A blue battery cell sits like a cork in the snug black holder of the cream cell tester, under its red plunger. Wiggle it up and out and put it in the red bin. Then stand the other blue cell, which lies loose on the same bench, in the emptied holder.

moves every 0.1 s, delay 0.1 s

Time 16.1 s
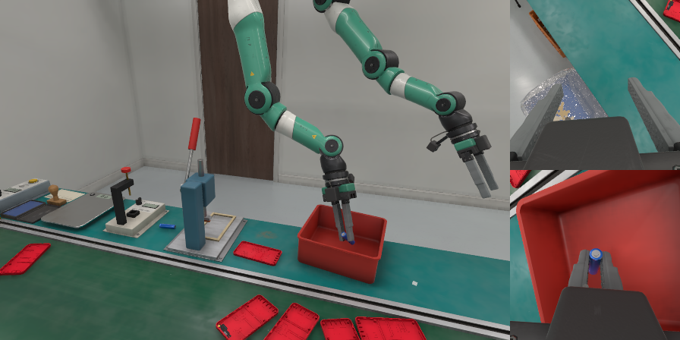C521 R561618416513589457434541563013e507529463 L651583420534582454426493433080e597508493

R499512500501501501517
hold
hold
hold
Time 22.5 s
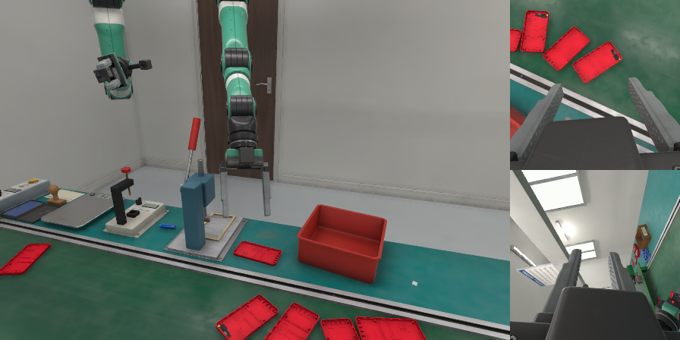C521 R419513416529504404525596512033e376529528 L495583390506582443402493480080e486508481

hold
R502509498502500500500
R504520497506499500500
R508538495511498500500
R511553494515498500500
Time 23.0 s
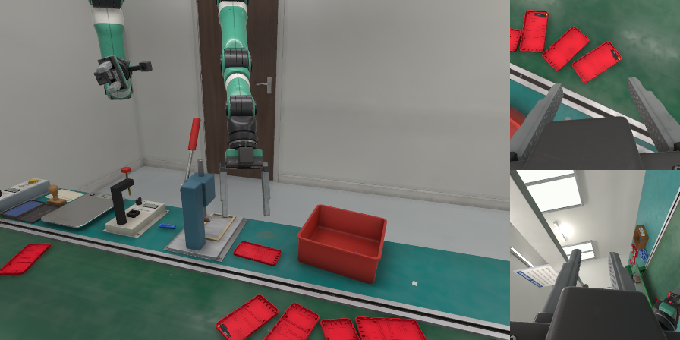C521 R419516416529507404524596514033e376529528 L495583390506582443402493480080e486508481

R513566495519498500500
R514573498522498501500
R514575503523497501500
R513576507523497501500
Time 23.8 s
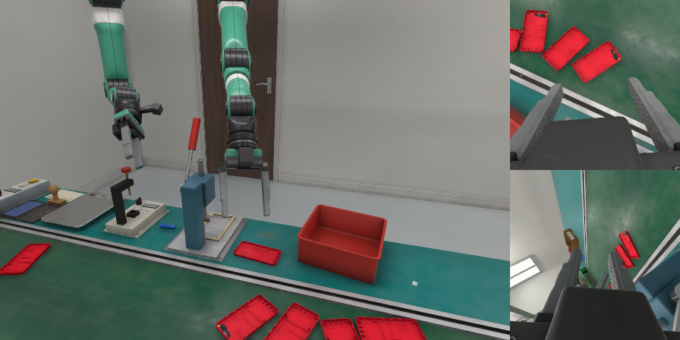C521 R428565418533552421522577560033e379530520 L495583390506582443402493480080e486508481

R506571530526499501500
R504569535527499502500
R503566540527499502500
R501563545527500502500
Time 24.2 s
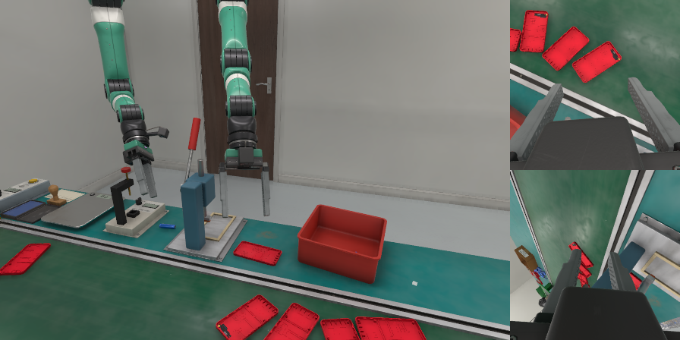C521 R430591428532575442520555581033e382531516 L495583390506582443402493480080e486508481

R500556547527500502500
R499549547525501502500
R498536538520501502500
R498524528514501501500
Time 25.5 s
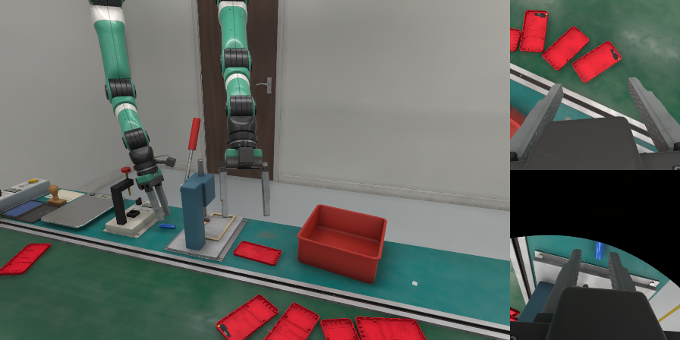C521 R429621452528595484519511598033e387530506 L495583390506582443402493480080e486508481

R499520502509498504500
R499516501507499503500
R498511502
R499506501
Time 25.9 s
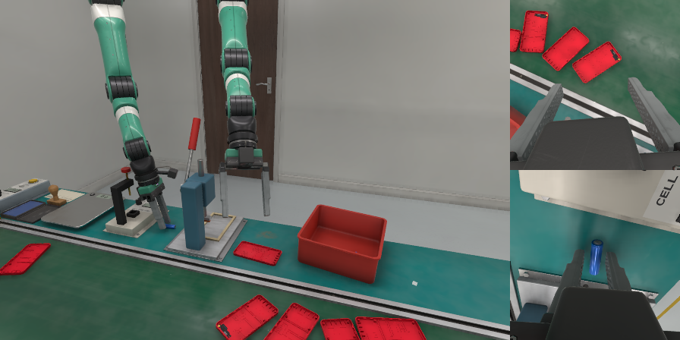C521 R429628452523597495516501599026e393528495 L495583390506582443402493480080e486508481

hold
R500501500
R500501500500500500474
hold
hold
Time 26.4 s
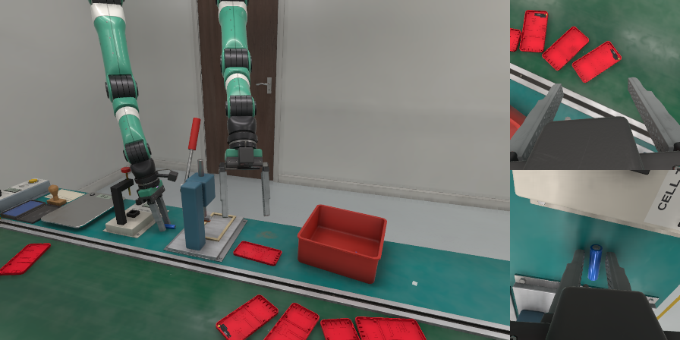C521 R429629453523597497516500599025e394527493 L495583390506582443402493480080e486507481

hold
hold
hold
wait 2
R500498502
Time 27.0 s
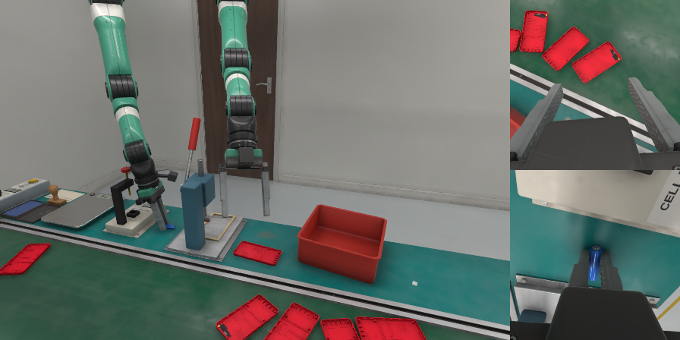C521 R429629452523597496516500599013e394527493 L495583390506582443402493480080e486508481

R501495502500500500500
R501489501498500499500
R502484499496501498500
R506480499492500496500
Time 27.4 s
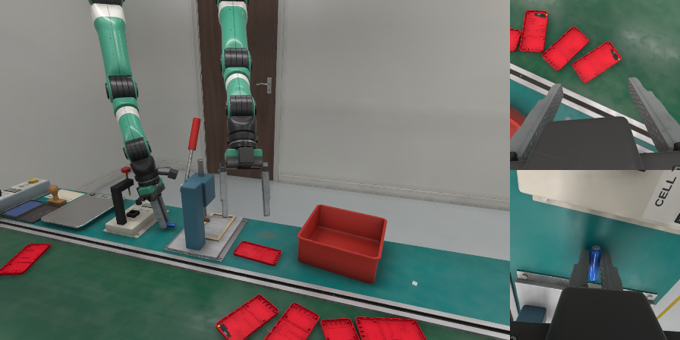C521 R429627453523597495516501599013e393528495 L495583390506582443402493480080e486508481

R513478500488497493500
R530477503485491488500
R547477506483484483500
R562476509480478480500
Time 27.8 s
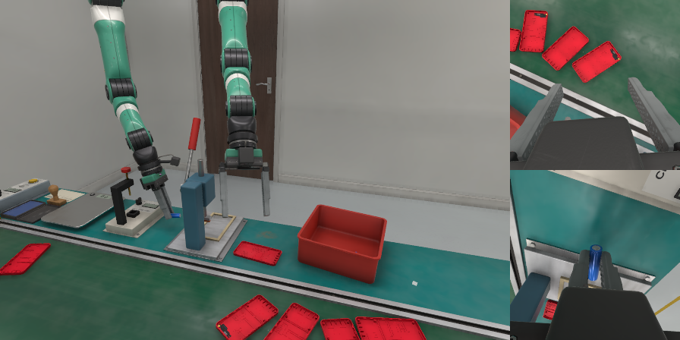C521 R436619453533593483511514598013e387530506 L495583390506582443402493480080e486507480

R570473513478475478500
R570469517474475478500
R565465518471477479500
R552465517466482483500
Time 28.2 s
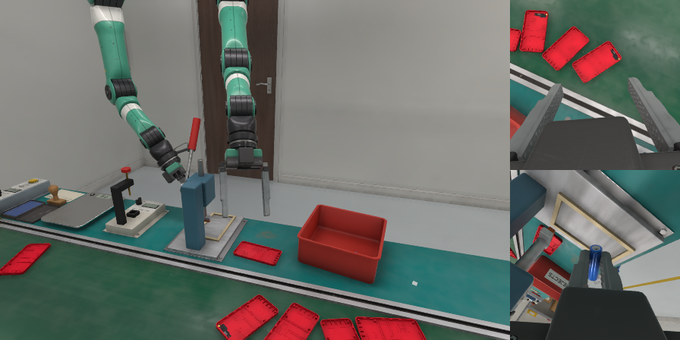C521 R460609458562574473489542590013e386531510 L495583390506582443402493480080e486507480

R539467516464487487500
R524471514465492493500
R512475512468496497500
R502478510469499501500
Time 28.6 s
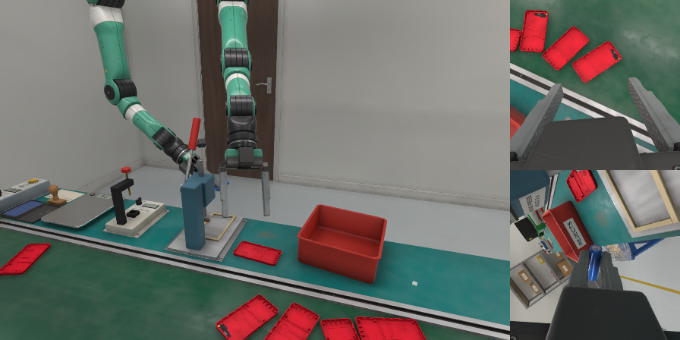C521 R473598463576549457485577562013e384531512 L495583390506582443402493480080e486507480

R488485508468503507500
R474493504468506514500
R457505501470509523500
R445513498474511530500
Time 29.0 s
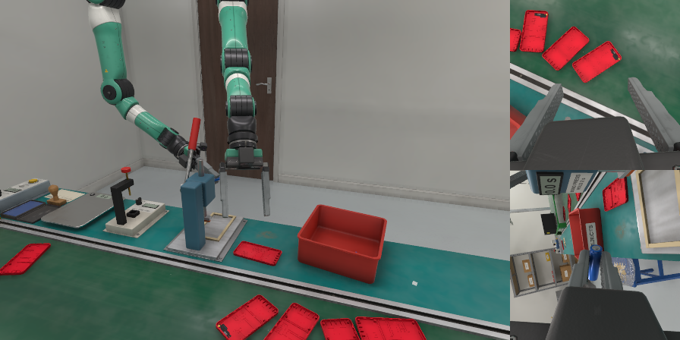C521 R468594466570536438477593529013e381531513 L495583390506582443402493480080e486507480

R438517498477511535500
R436516498480510537500
R435513499482509539500
R435509499483508540500
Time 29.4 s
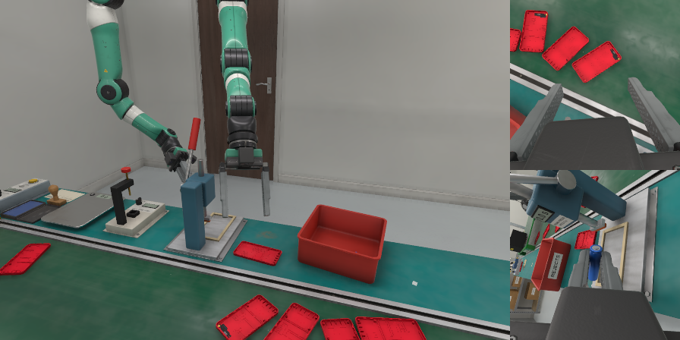C521 R446599465545540420442581508013e378530513 L495583390506582443402493480080e486507481

R435506499485507540500
R437501499486508540500
R442493500488511539500
R448485502489515536500
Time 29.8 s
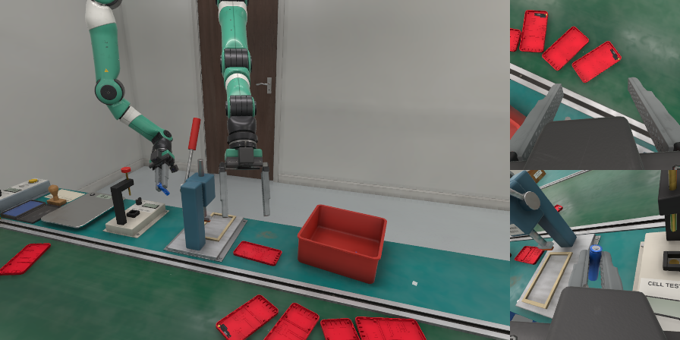C521 R422601465517538409410544502013e376530511 L495583390506582443402493480080e486507481

R456477505490520532500
R465474508492522527500
R477477510494520520500
R485483509496514513500
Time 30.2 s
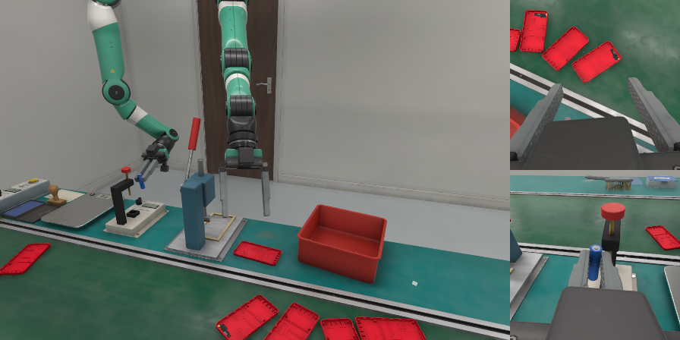C521 R407593467482528406402507520013e381531512 L495583390506582443402493480080e486507481

R493490505498508507500
hold
hold
hold
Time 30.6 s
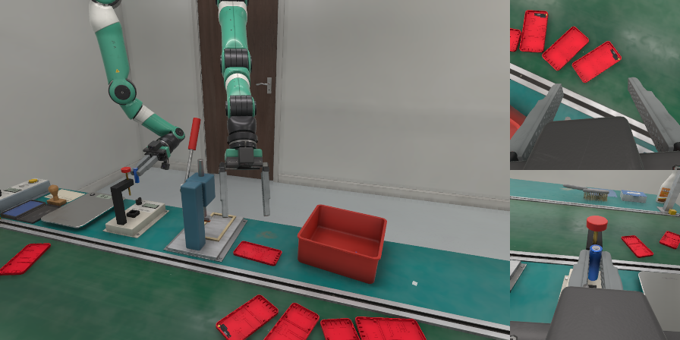C521 R404590469471524407405499530013e385531514 L495583390506582443402493480080e486508481

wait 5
R501502500 L500501500
R501506500e501506501 L500506500e500506500
R501514500e501514500 L500514500e500515500
R499523500e501522500 L500523500e500521499
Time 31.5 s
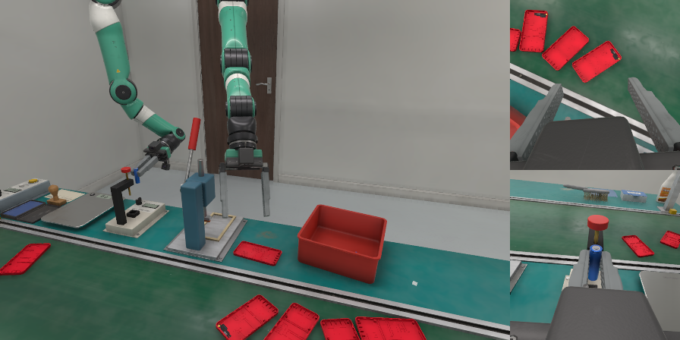C521 R405590469471524407405500530013e386531514 L495584390506582443402493480080e486508480

R499529500e506524502 L500529500e500520495
R500529500e506524502 L500529499e501519495
R501528500e504524502 L500527500e500520496
R500524500e500524500 L500524499e500524499
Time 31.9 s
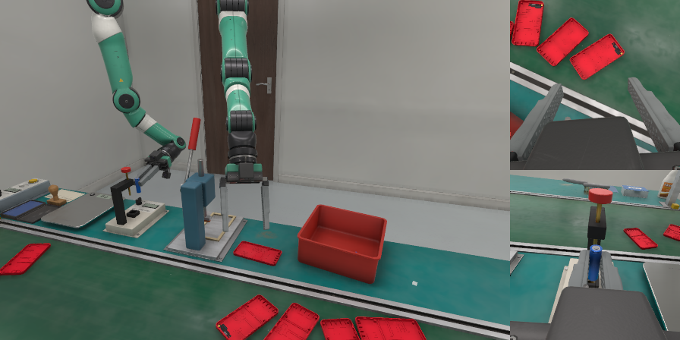C521 R404600468471523407405500530013e388539515 L495593390506582443402493480080e486515479

R500523500e498525499 L500523500e500526501
R500519500e494525498 L500520500e500530505
R500513500e493519498 L500513500e499525506
hold
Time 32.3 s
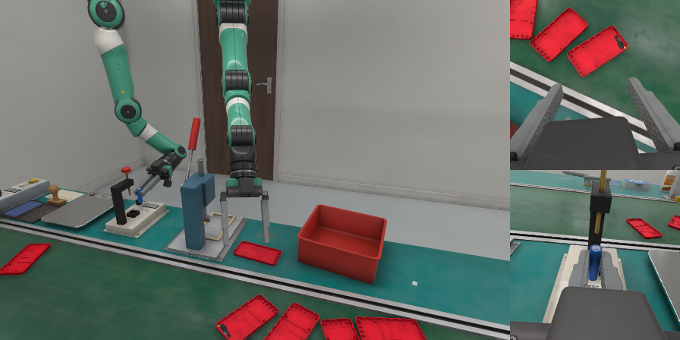C521 R405608468471524407405499530013e387548514 L495602390506582443402493480080e486524480

hold
hold
hold
R500500500
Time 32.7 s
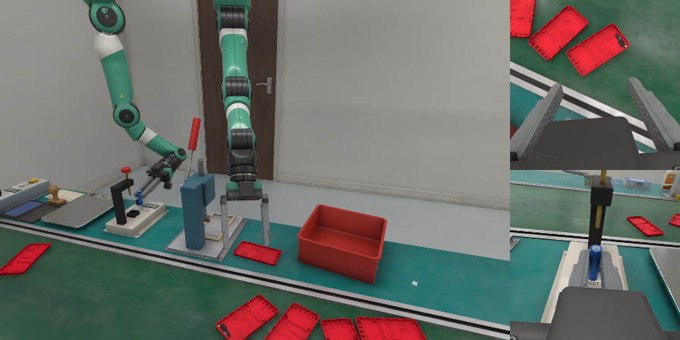C521 R405610468471524407405500530013e386551514 L495603390506582443402493480080e486527480

L500500500
R499500497
R498500492499500500500
R495500486
R493500480
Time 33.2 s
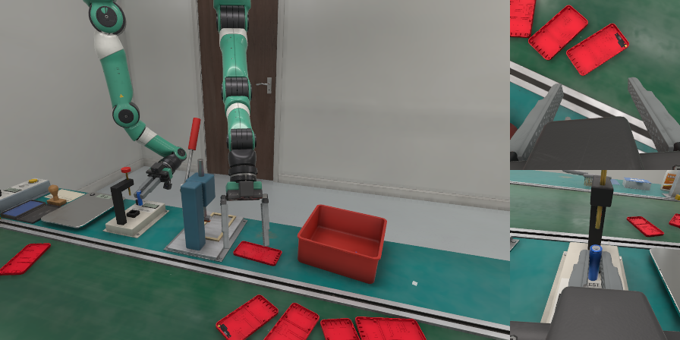C521 R404610467471523407405500530013e385551514 L495603390506582443402493480080e486527480

R493500479
R493501481
R496501488
R498501494
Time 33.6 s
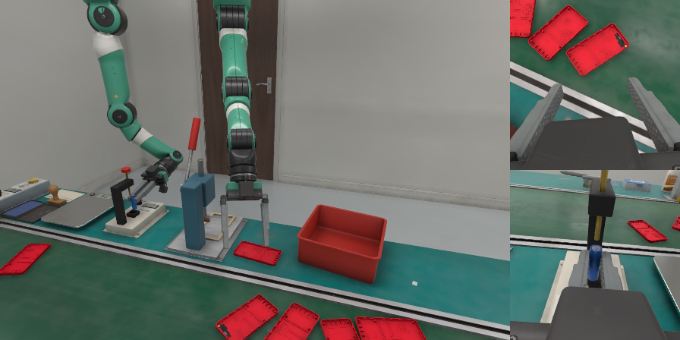C521 R402610460470523407405500530013e382551513 L495603390506582443402493480080e486527481

R500501497
R500501499
hold
hold
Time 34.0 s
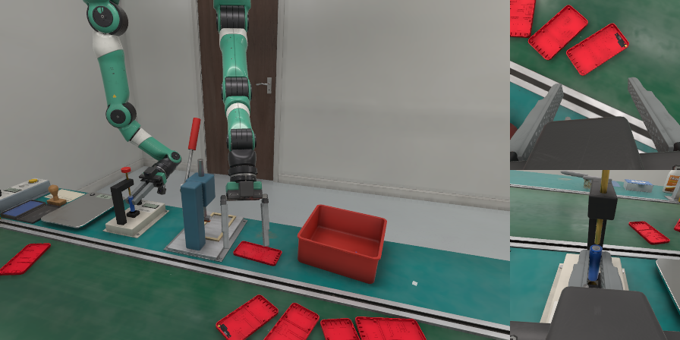C521 R401610459471523407405500530013e382551513 L495603390506582443402493480080e486527481

hold
R500502500
R500504500
R500506500
R499507500
R500508500
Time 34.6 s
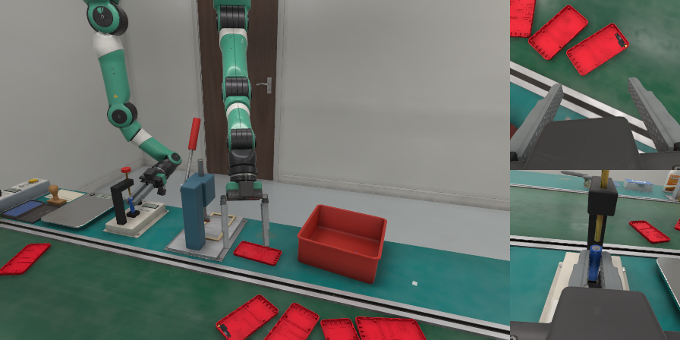C521 R401612459471523407405500530013e384551513 L495603390506582443402493480080e486527480

R500508500
R500506500
hold
hold
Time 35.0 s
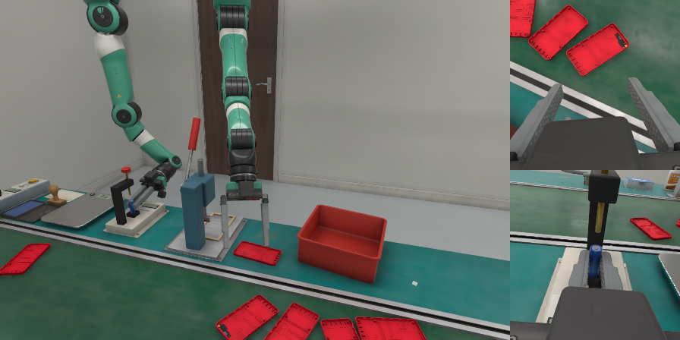C521 R401614459471523407405500530013e387550513 L495603390506582443402493480080e486527480

hold
R500500500500500500517
hold
hold
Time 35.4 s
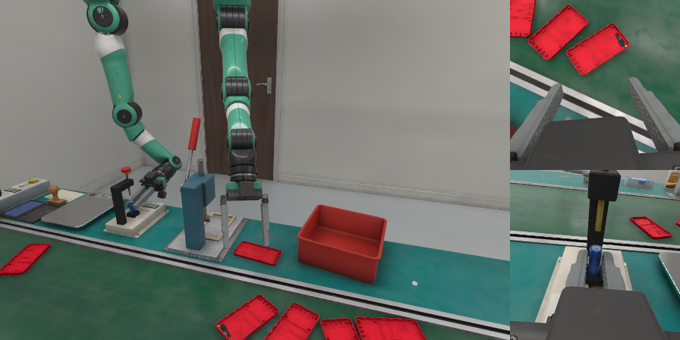C521 R401614459471523407405500530024e387550513 L495603390506582443402493480080e486527480

hold
hold
R501499503
R503498507
R505494514
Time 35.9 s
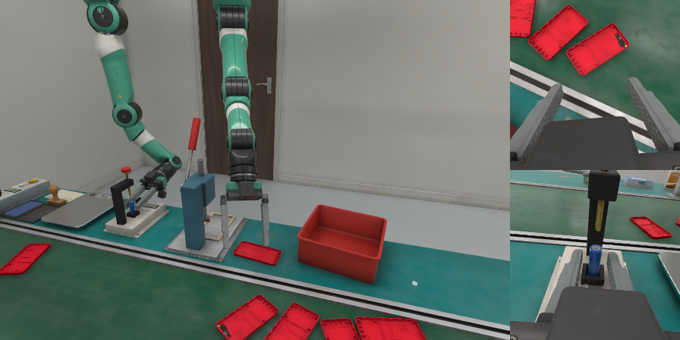C521 R401614459471523407405500530030e387550513 L495603390506582443402493480080e486527480

R507491520
R508488525
R508487527
R507489523
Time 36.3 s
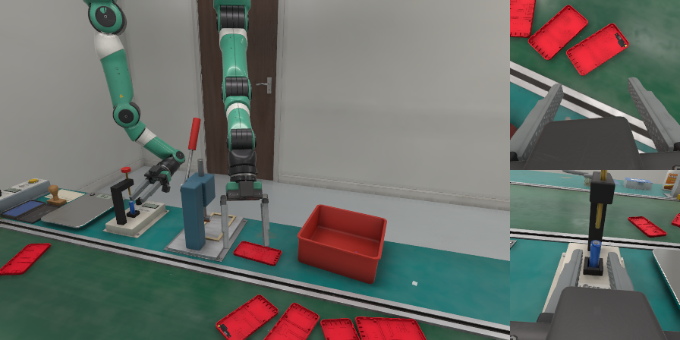C521 R404611467471523407404500530030e386551514 L495603390506582443402493480080e486527480

R505491517
R502495509
hold
hold
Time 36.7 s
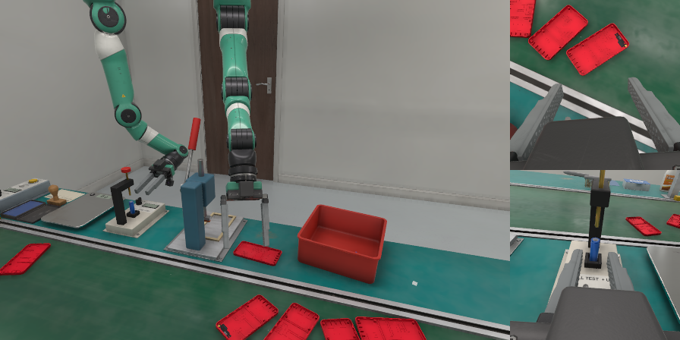C521 R405608472471523407405500530030e386550514 L495603390506582443402493480080e486527480

R500500500
hold
hold
hold
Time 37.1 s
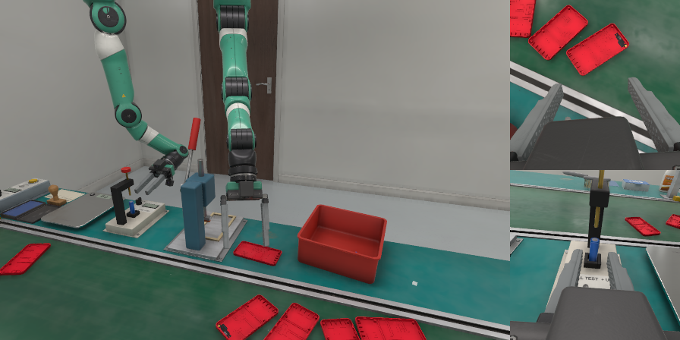C521 R405608472471523407405500530030e387550515 L495603390506582443402493480080e486527480

hold
hold
hold
hold
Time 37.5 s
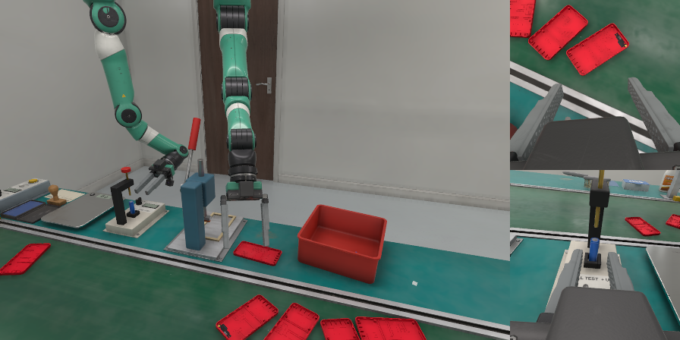C521 R405608472471523407405500530030e387550515 L495603390506582443402493480080e486527480

done
